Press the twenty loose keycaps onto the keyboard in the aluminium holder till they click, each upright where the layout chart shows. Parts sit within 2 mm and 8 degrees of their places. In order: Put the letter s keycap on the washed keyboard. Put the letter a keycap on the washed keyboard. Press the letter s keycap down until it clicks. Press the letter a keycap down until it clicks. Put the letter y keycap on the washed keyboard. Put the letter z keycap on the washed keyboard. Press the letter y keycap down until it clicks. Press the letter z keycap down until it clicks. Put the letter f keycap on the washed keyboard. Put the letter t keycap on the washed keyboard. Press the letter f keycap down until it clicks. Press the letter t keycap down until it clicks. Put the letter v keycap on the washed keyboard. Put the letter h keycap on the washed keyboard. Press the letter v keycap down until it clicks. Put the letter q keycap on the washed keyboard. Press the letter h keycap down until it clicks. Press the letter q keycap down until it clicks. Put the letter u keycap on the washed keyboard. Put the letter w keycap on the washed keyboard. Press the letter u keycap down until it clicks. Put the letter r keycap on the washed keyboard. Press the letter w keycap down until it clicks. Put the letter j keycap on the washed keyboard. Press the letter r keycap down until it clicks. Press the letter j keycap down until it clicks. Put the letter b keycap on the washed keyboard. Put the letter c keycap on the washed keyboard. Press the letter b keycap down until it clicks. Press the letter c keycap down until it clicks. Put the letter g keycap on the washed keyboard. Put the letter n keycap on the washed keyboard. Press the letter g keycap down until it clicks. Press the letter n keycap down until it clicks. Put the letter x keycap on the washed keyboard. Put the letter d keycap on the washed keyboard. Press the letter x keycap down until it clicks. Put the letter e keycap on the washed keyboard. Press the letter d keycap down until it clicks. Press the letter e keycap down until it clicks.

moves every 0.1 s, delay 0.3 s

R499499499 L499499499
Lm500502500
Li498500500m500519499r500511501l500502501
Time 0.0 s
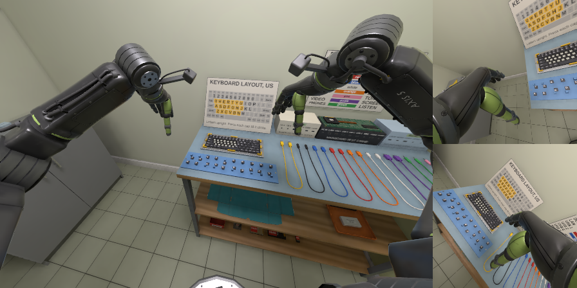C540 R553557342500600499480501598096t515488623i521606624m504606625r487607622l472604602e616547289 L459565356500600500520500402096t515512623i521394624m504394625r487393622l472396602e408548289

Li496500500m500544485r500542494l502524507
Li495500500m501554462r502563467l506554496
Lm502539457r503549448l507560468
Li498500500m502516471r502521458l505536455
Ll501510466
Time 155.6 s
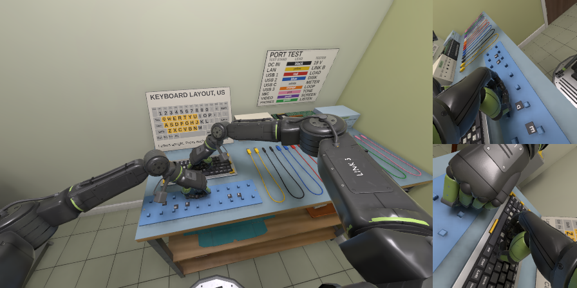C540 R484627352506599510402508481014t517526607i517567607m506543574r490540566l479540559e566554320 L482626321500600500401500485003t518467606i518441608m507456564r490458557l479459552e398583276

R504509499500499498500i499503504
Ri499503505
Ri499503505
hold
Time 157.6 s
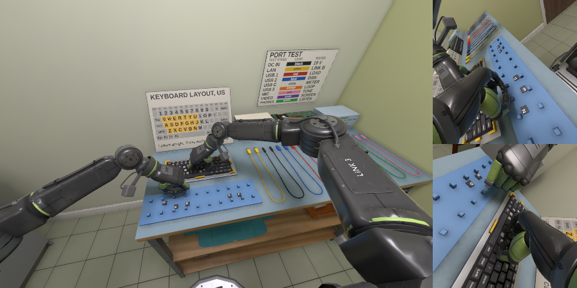C540 R484626352506599510402508480016t517526607i516570611m507543574r490540566l479539559e567554320 L460622324500600501401500484004t518467606i518441608m507455563r490457556l478458551e387579266

R538497462496495502500e543499484 L495499520
R537500463496495502500e541502482 L505500522500499500500
R533503466496495502500e533503483 L515502523500499500500
R528505471496496502500 L523502525e523499525
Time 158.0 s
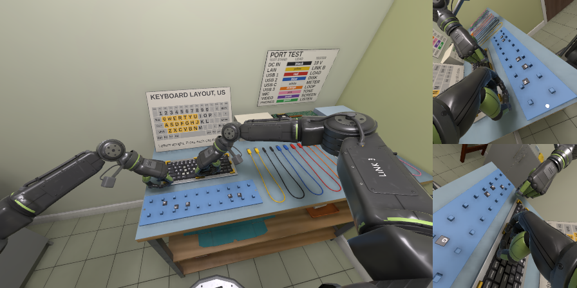C540 R495623341504600507403506475011t517528607i517566608m506543574r490540566l479539559e581551316 L446622330500600500401500483004t518467606i518441608m507455563r490457556l478458551e385578265

R521506478497497501500 L530502524500499501500
R515505485498498500500 L534502522
R508504491498499500500 L532503517501499500500
R503502496 L527502513
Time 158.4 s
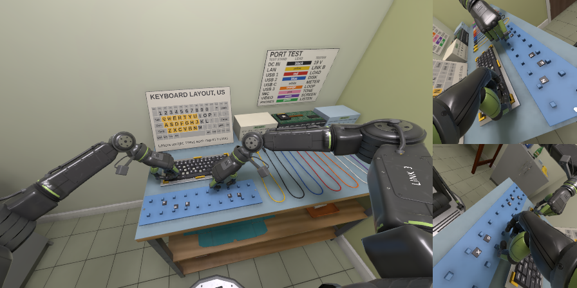C540 R509623326500600502405501469011t517528607i517566608m506543575r490540567l479539559e596551308 L452622341500600500402500482004t518467606i518441608m507455563r490457556l478458551e393578274

L519501507
L511501503
R500499498 L504500500
Li502508496
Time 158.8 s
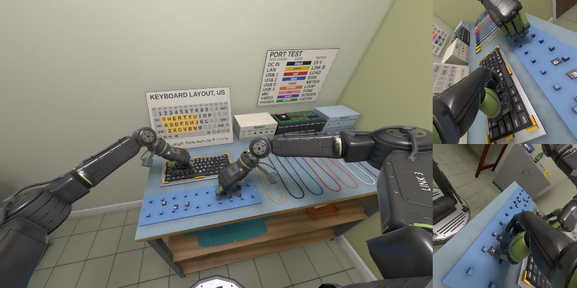C540 R513625322500600500406500467011t517528607i517566608m506543575r490540567l479539559e600553305 L465624349500600500402500481004t518467606i518441608m507455563r490457556l478458551e404578283

hold
hold
L500499499
hold
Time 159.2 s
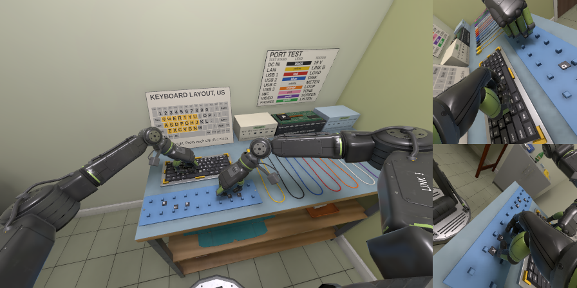C540 R513626322500600500406500467011t517528607i517566608m506543575r490540567l479539559e600553305 L468624350500600500402500481004t518467606i518441608m507455563r490457556l478458551e406579284

hold
R499499499 L499498498
hold
hold
hold
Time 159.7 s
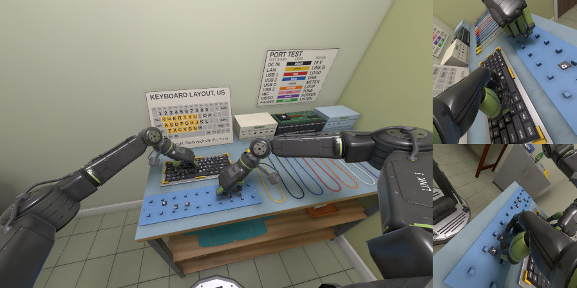C540 R513626322500600500406500467011t517528607i517566608m506543575r490540567l479539559e600553305 L468624350500600500402500481004t518467607i519441608m507455563r490457556l478458551e406579284

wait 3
R500504500 L499502500500498500500
R500509500 L499504500500496500500
R500509500 L499504499
R500506500t500505500i500495500 L500503499t500496498i501506497
R499503499 L500502499t500499499i500502499
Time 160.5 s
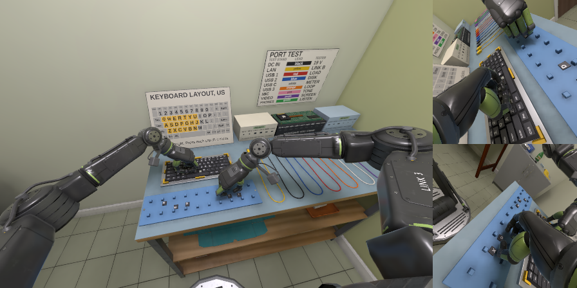C540 R513626322500600500406500467011t517528607i517566608m506543575r490540567l479539559e600553305 L468624350500600500402500480004t518467607i519441608m507455563r490457556l478458551e406579284

R499502499i500495500 Lt500501500i500499500
Ri501495500 L499500499t500503500i500496500
Rt500501500i500495500 Lt500506500i500494500
Rt500498499i500499499r500500499 L500497499i498490500m500501505r500500503l500501504
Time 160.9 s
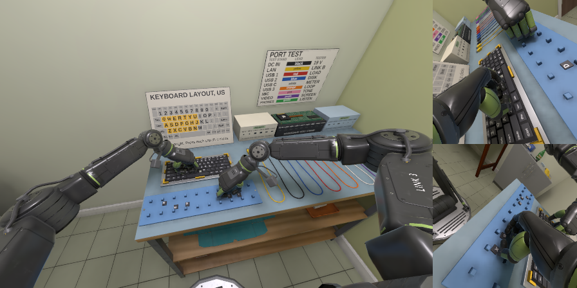C540 R513630322500600500406500467006t517532607i518562608m506543575r490540567l479539559e599555306 L468626350500600500403500477004t518467607i519441608m507455563r490457556l478458551e406580283

Rt501501498i501498498m500500499r500500498 L500495499i498490500m500501506r500501504l500501503
Rt501502498i501498498m500500497r500500497l501501498 L500495499i498495500m500500506r500502507l501502506
Rt501504499i501496499r500500497 Li499500500m500500506l500501503
Ri500495498m500500497r500500497l501500497 Li500503500m500500505r499499503l500500503
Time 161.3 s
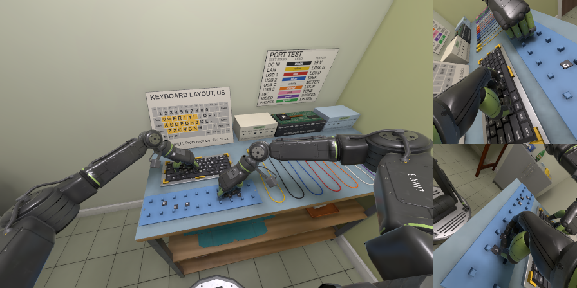C540 R513630322500600500406500467004t517532607i518559608m506543575r490540566l479539559e599555306 L468626350500600500403500477012t518473607i519435608m507456564r490458557l478459552e406580283

Rt500505498i501494497m500500497r500500497l500500498 Lt499500500r500500502l500500502
R500499498t500506497i501493497m500500497r500500497l500500498 L497499499501500501500m500500502r500500502
R500498499m500500497r500500497l500500498 L488498498504500506500
R500497499 L480497497506500510500r500501501l501500501e487489495
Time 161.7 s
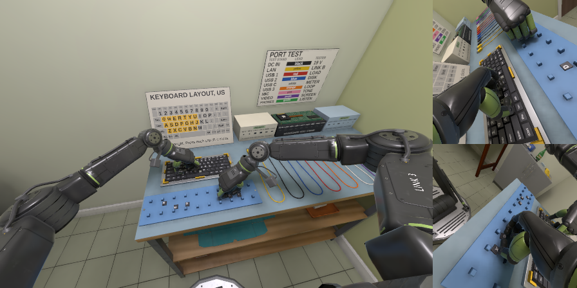C540 R513630322500600500406500467004t518533606i519559608m506543571r490540563l479539557e599555306 L468625350500600500403500477015t518474607i517431608m507456572r490459564l478460557e406579283

R499494499m500500497r500501497l500501498 L485500497505500507500e491493497
R499491499 L494505499e498500499
R500489499m500500497l500501498 L499507499
R500488499m500501498r499501499 L499508499
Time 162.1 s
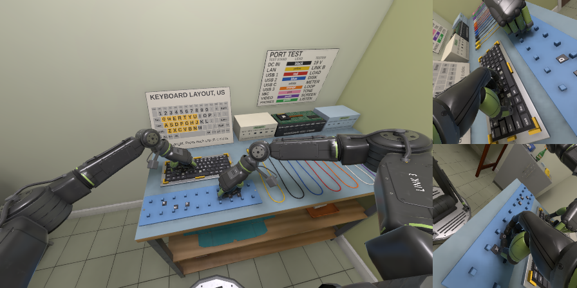C540 R513630322500600500406500467003t518533607i518559608m506543568r491540559l479539554e599555306 L463625350492600505403493477014t517473607i517433608m507456574r490459566l478461559e403577282

R499491499 L498510498
R499495500m500501499r499501499l500501499 L497511498i499498502
R499497500 L497511498i499497503
Li499497504
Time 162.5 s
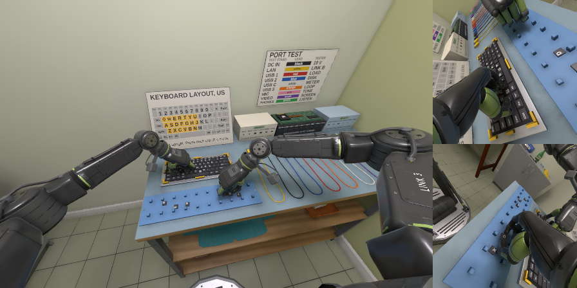C540 R513626322500600500406500467004t518533607i518559608m506544564r490541557l478541552e600553305 L462626351490599508403492477013t517473607i518434606m507456574r490460566l479461559e402577282

Rr500501499
Li499496506
hold
Li498495506
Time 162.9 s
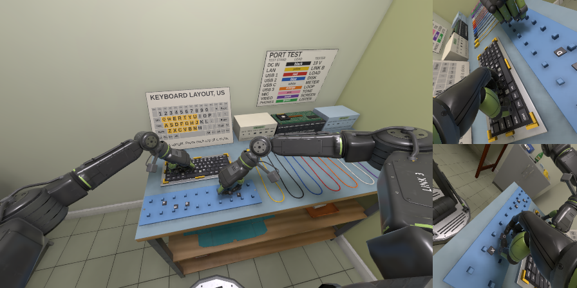C540 R513624323500600500406500467004t518533607i518559608m506545563r490542556l478542551e600553306 L462627351491599508403493477013t517473607i518434605m507456574r490460566l479461559e402578282

L497505497i498494506
L497495498
R494498504 L497489492t501498499i500500501
R484495512500501500500 L494488481498500500500t501495498i501505497m500500498r500499498l500500498
R472494522500503500500 L490490467498500498500t501499500i501504497m499500500r500499500l500501500
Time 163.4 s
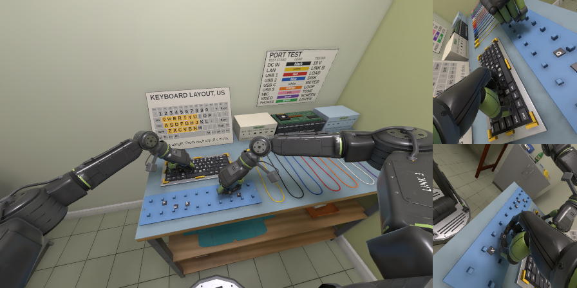C540 R513624323500600500406500467004t518533607i518559608m506545563r490543556l478542551e600553306 L462626351491599507403493477014t517473607i517433608m507456574r490460566l479461559e402578282

R460494531500504500500e459497523 L486493454498501496500t500500501m500500501r500500501l500500501
R452495537501505500500 L484496449497501495500m500500501l500500501
R450497540501506500500 L484501451496500495500e471502465
R454501537500505500500 L488504459497500496500e477500469
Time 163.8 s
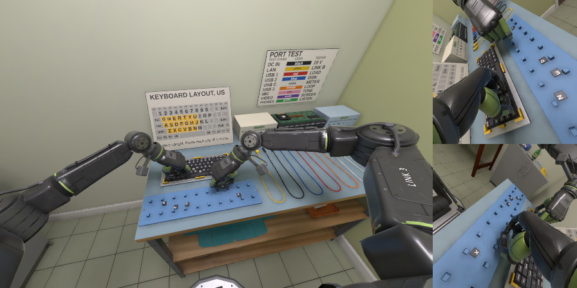C540 R504623330500600499405500470004t518533607i518559608m506545563r490543556l478542551e594553309 L459622340492600505403493477010t518471606i518435607m506456574r490459565l479461559e395576277

R461502533501504500500 L492506469498501497500
R470504526501504500500 L495506479498501498500
R478504519501503501500 L498504489
R487504512501502501500 L500502496
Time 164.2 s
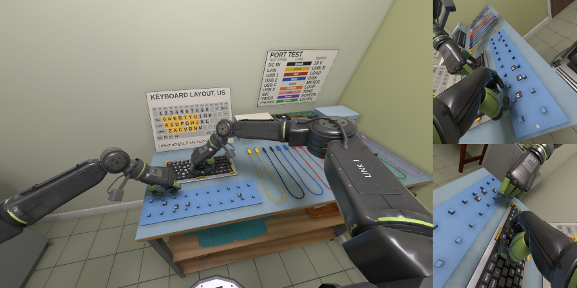C540 R484623347501600499403500477004t518533607i518559608m506545563r490543556l478542551e572555319 L453623320499600502402499478011t517471607i518435607m506456574r490460566l479461559e383577262

R494502506
L501499499
hold
L501499499
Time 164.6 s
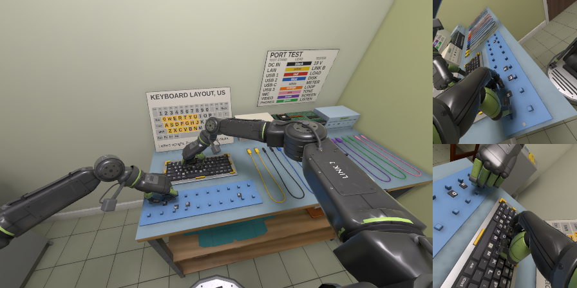C540 R475625355500600500402500480004t518533607i518559608m506545563r490543556l478542551e558559321 L452625316500600500402500479011t517471607i518435607m506456574r490460566l479461559e380578257

hold
hold
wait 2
R502499500 L502499499
hold
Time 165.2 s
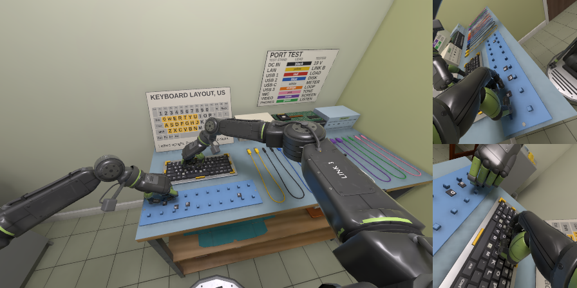C540 R474625355500600500402500481004t518533607i518559608m506545563r490543556l478542551e557559321 L452625316500600500402500479011t517471607i518435607m506456574r490460566l479461559e380578257

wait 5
R501502499499501500500 L500504500500501500500
R500505500 L500508500
R500504500 L501508500500501500500
R500502499t500504498i501494497 L501506500t500495500i500504501
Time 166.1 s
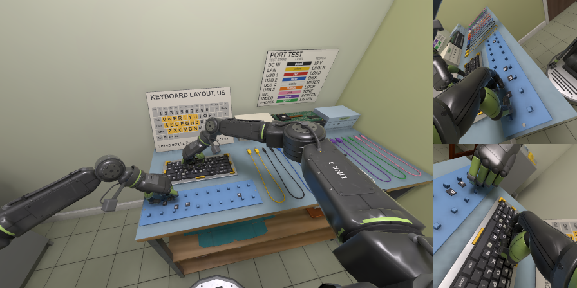C540 R475625355500600500402500481004t518533607i518559608m506545563r490543556l478542551e557559321 L452625316500600500402500479011t517471607i518435607m506456574r490460566l479461559e380578257

R501501499t500501499i500498499 L501503499
R501501499t500499500i500501500 L501501499i500505500
Rt500496501i500503500 Lt500498500i501506500
R501499499t500494502i500506500 Li501505500
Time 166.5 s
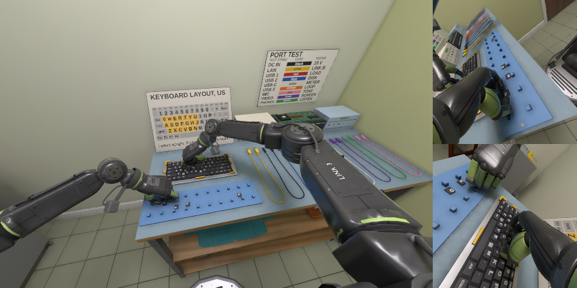C540 R474627355500600499402500481004t518533607i518559608m506545563r490543556l478542551e557561320 L452629316500600500402500480009t517470607i518436608m506456574r490460566l479461559e381580257

R501496499t500494501i499508500m500499505r500500503l500498504 Lt500502499i500501499
R501494499t500497499m500500506r500499503l500499503 Lt500499497i500503497m500500498r500500498l500500499
Rm500500506r500498507l501498506 Lm500500497r500500497l500500497
Rm500500506r500499503l501499504 Lt501496499i501503499m500500497r500500497
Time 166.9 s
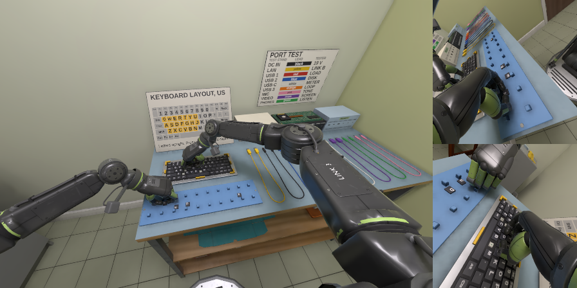C540 R474628355500600499402500481009t518529608i518562608m506545563r490543556l478542551e556561321 L452629317500600500402500480003t517467607i518441609m506456574r490460566l479461559e381580257

Rr500500502l500500503 Lt501496499i501504499m500500497r500500497l501499497
Rm500500503r500500502l500500502 Lt501495498i501505498m500500497r500500497
R503498500501500499500 Lt500494498i501506497m500500497r500500497l501499498
R513497501506500496500r500500502e508486500 L501498499
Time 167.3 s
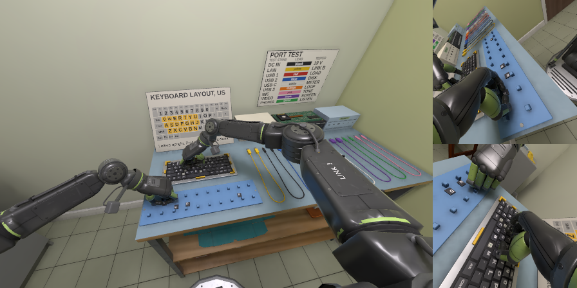C540 R474627355500600499402500481015t518526607i517568608m506544571r490541562l478539557e557560321 L452629316500600500402500480004t518467606i518441608m506456571r490460564l478461557e381580257

R521497501511500494500r500500502l501500501 L501497499i501507497m500500497r500500497l500500498
R516500501508500496500 L502494498
R507505500503500498500 L502491498m500500497r500499498l500500498
R502507499r500499501 L501489499
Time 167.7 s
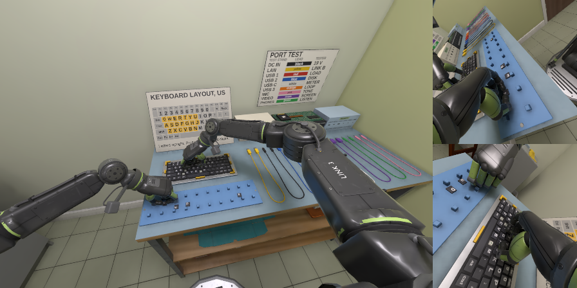C540 R477627356503600503402503482015t518526607i517568608m506544574r490541564l478539559e559558320 L452629316500600500402500480003t518467606i519441608m506456568r490460560l479460554e381580257

R501507499 L500489499t501493497m500499498r499499499l500499498
R502509499 L500491499
R503511499 L501494500m500499499r500499499l500499499
hold
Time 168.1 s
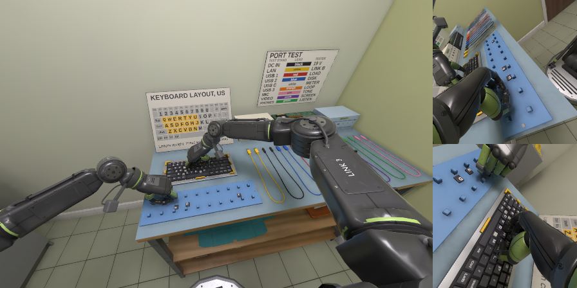C540 R481628357507599511402508482014t518526607i518567607m506544574r490541566l479539560e561555321 L452627316500600500402500480003t518467607i519441608m506456564r491459558l479460552e380579257

hold
R504509499i499503504 Lr499499499
Ri499504505
R504507499
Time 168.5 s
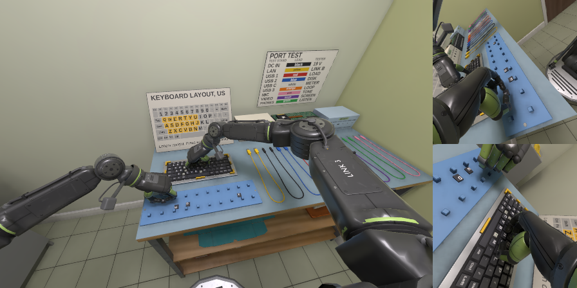C540 R480629357505599511402507482014t518526607i518566605m506544574r490540566l479539560e561557321 L452624317500600500402500480004t518467607i519441608m506455563r490458557l478458551e380578258

R503498499i498505506
R504490498t500501500i499503504
R509488492499500499500t500504499i500498499r500500499l500500499
R518488484499500501500t500507498i501493496m500500497r500500497l500500497e524489496 L502498500
R530491476499501502500t500501500i501498499m500500501r500501500l500500501e536489493 L509496508
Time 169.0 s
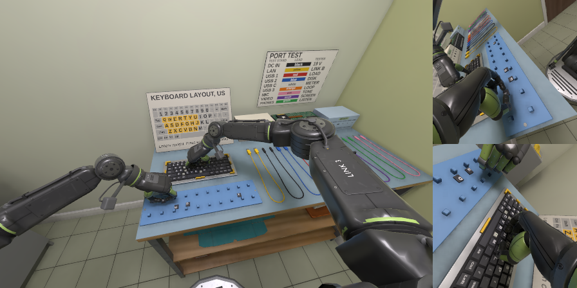C540 R481628357506599510402508482015t518526607i517567608m506544574r490540566l479539560e562556321 L452624317500600500402500480004t518467607i519441608m506455563r490458556l478458551e380578258

R539494470498501502500m500500501r500500501l500500501e545491488 L518494519
R542496468497501502500r500500502e545493485 L528494532
R542498468496501502500e546497481 L535496542
R542500468496500502500e545501478 L538498546
